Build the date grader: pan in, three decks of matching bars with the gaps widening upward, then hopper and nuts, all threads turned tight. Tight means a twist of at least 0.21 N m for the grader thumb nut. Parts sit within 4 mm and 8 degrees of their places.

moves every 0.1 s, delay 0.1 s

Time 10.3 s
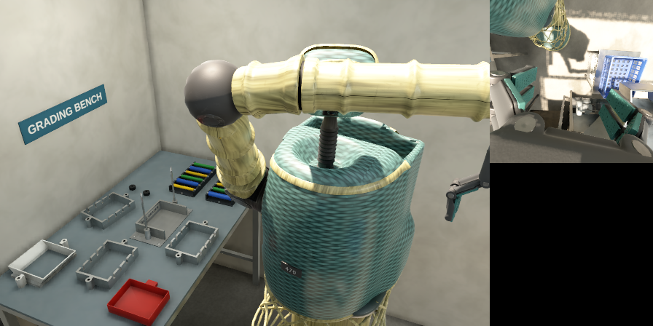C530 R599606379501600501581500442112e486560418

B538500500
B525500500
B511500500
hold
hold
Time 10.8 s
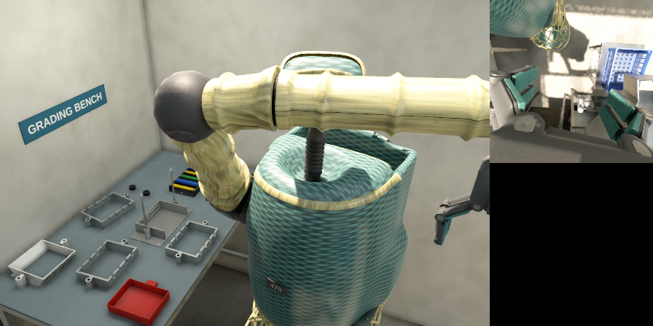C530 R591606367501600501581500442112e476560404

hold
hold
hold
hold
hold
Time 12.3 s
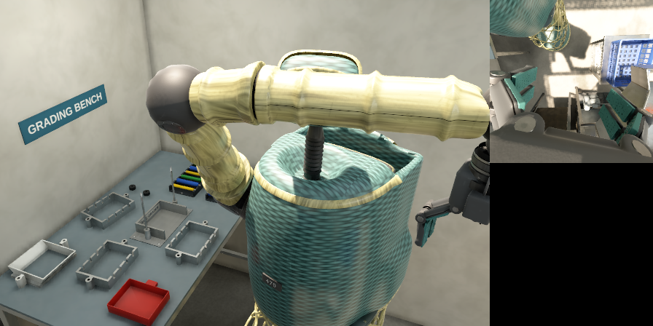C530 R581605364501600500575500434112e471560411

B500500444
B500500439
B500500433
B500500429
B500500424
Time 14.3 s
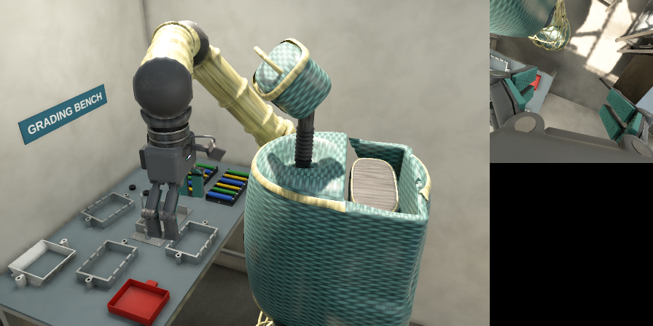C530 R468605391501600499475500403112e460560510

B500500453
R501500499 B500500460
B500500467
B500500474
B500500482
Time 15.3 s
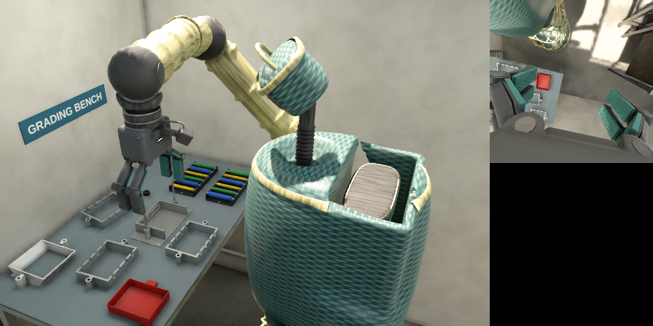C530 R456605406501600499458500409112e471560526

hold
R497511507500500500460
R493523515500500500460
R488534523500500500460
R486539528500499500460
R487543529500499500468e487515529
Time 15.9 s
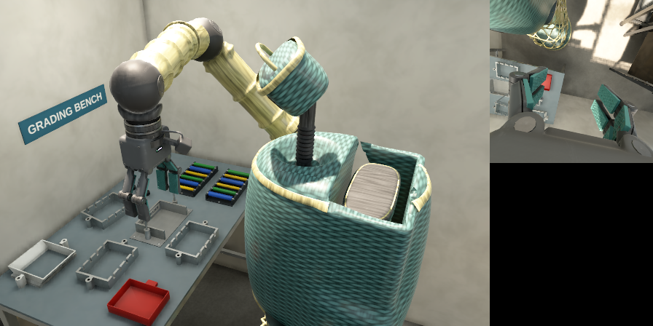C530 R453614412500600499458500409076e467563532

R487543528e488514528
R487543528e488516527
R487543528e488517526
R486543529500499500500e489518526
R487543528e490518525
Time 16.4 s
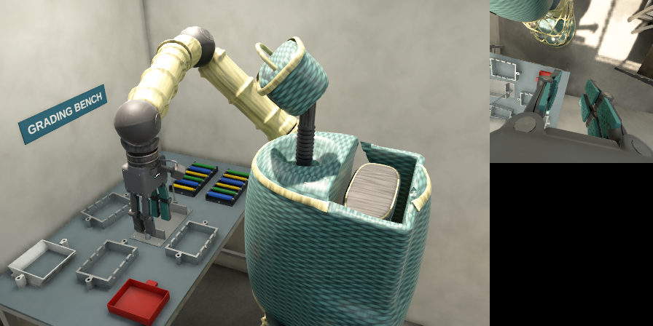C530 R446637427500600499459499409044e461572547

R487542528e491518524
R487542528501499500500e491518523
R486543528e491519524
R487543528e492520523
R487542528500500500500e493520523
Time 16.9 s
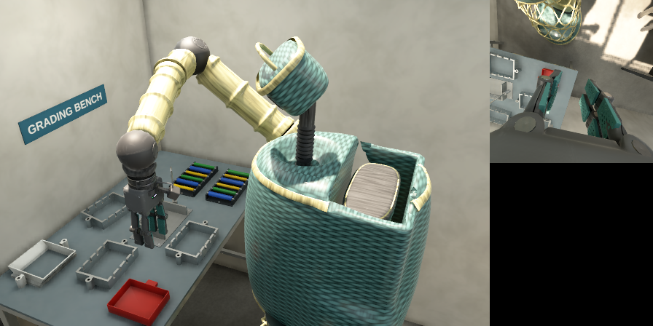C530 R439661442500600499460500408044e456582561

R487543529500499500500e493521523
R487543529e494521522
R487543528e495521521
R487543528
R486542528500499500500
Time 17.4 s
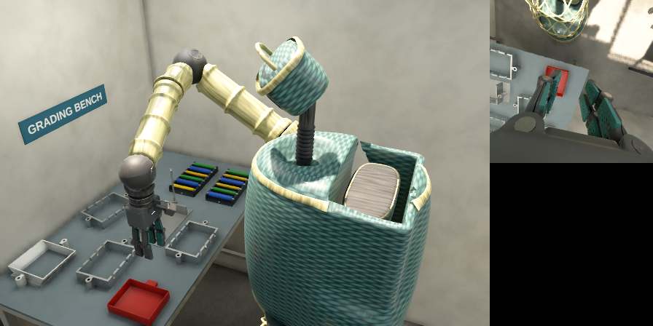C530 R432684458501600499461499408044e452594573

R487542529
R487542529
R487542529
R487542529
R487542529501499500500
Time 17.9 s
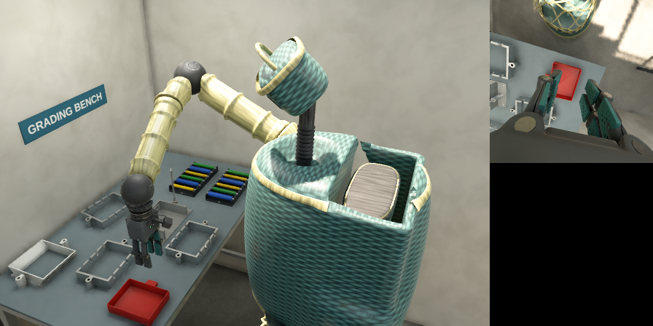C530 R425707473501600499462499408044e450607584

R487542529
R488543529
R488543528500499501500
R488543527
R489544526
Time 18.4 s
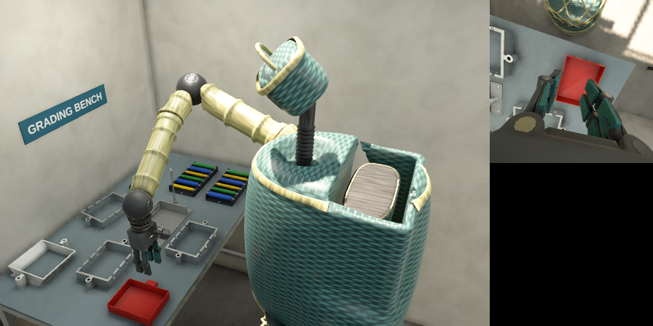C530 R419728487501600499463500407044e450620594

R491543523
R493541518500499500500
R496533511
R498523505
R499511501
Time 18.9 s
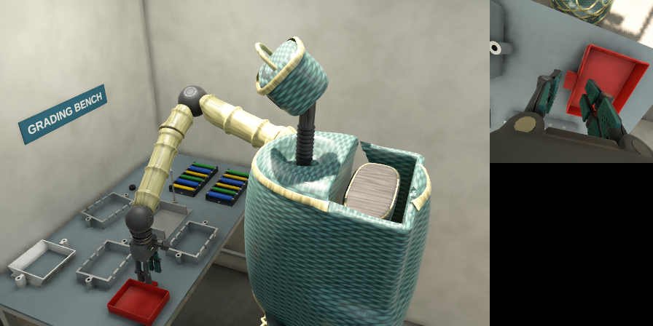C530 R414752500501600499464499407044e449634599

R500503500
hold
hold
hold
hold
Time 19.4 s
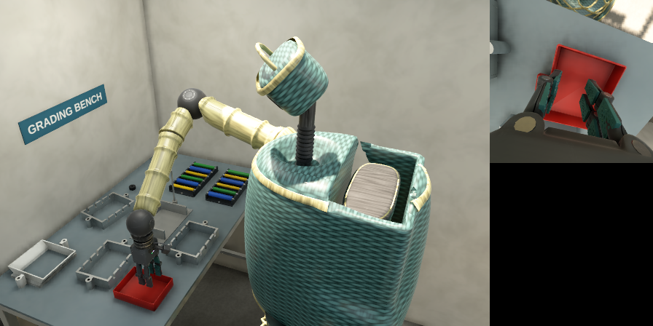C530 R414755500501600499464499407044e449635598

hold
R499499510
R499498521
R500495530
R501494532
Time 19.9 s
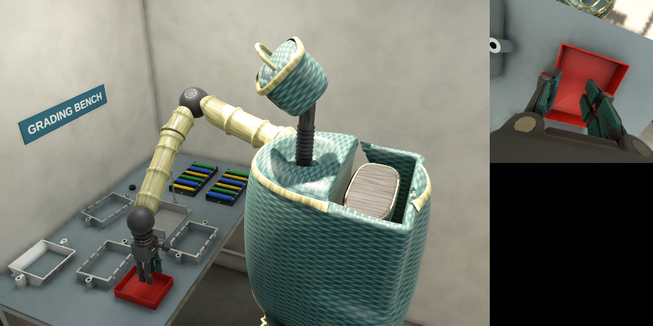C530 R414755504501600499464500407044e451635602

R502498525
R502504515
R500505506
hold
hold
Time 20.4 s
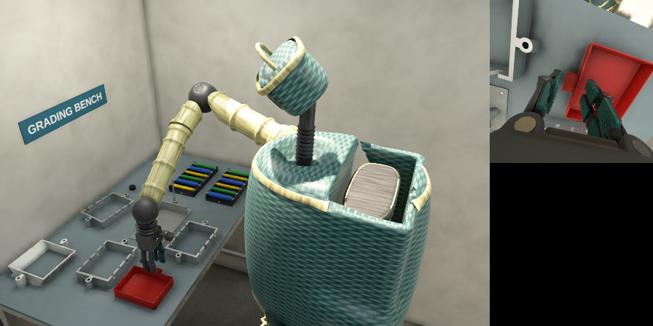C530 R414755515500600499464499407044e457633609

hold
R500510500
R500520500
R500522500
R499517500500501501500
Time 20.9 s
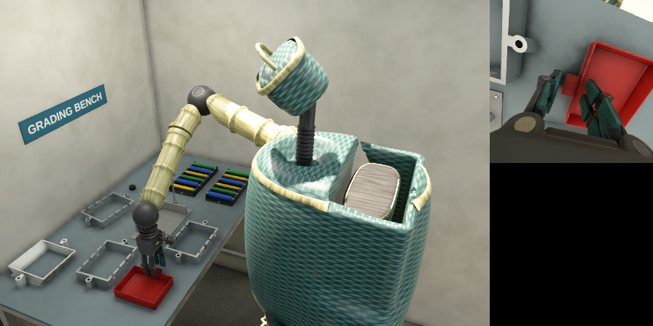C530 R414760516501600499464499407044e456636609

R500511500
R500507500500500501472e499507500
R500504500e500505501
Re500503501
hold
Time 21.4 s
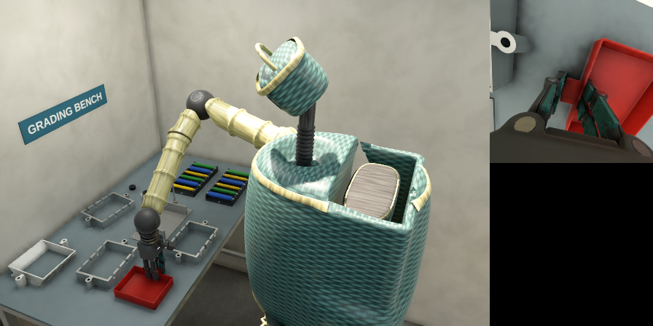C530 R414765516500600499464499407030e455640608

hold
hold
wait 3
R500487500
R501475502500503500500
R507469512500513500500
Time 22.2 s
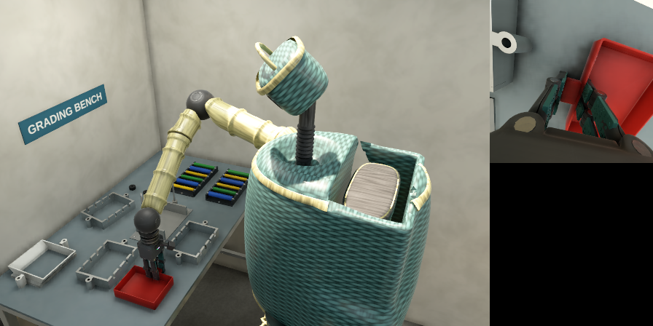C530 R414765516500600499464499407027e455639609

R515473525500524499500
R521480537500531500500
R527487543500533500500e542491538
R529491545500534500500
R529493546500535499500
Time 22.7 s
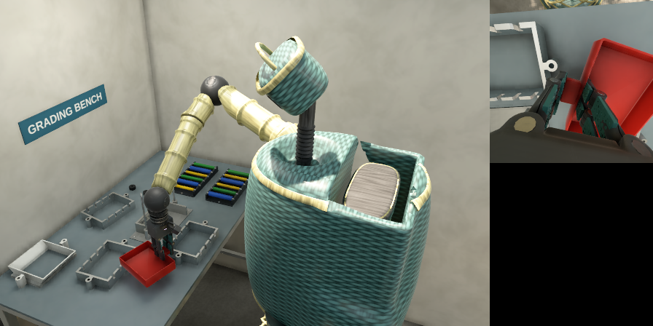C530 R423751530499600500428499431027e471630622

R528494546500535499500
R527496547500535500500
R524496549500535500500e556503533
R522497549500534500500e557506530
R519498548500532500500e555506525
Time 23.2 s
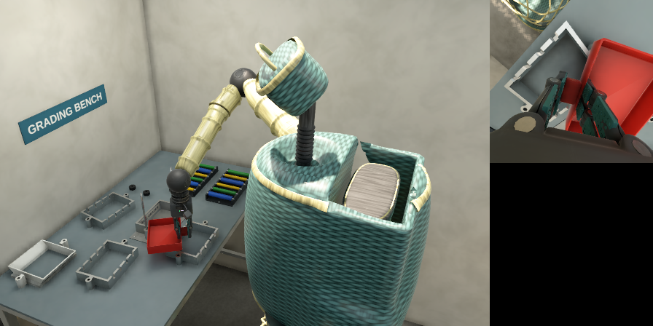C530 R436749553499600499402499483027e499629640

R515500544501529500500e548506520
R509503533501523499500
R504505522501516499500
R500504510501508500500
R499501503
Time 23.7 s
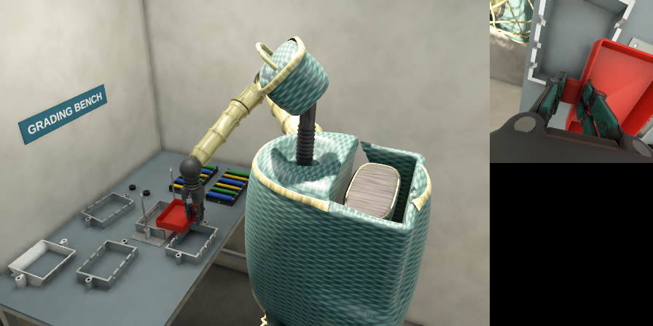C530 R445749576500600499407501536027e520632649

hold
hold
R489499505
R477498510500500501500
R468499513
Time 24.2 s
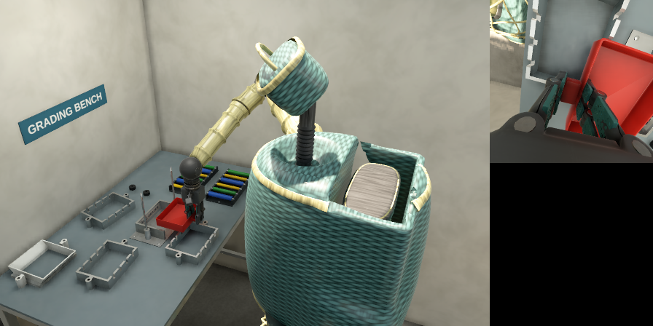C530 R443750577500600500408500538027e520632649

R464500514
R466501513
R472503510e486503496
R482504507e491506498
R490505504
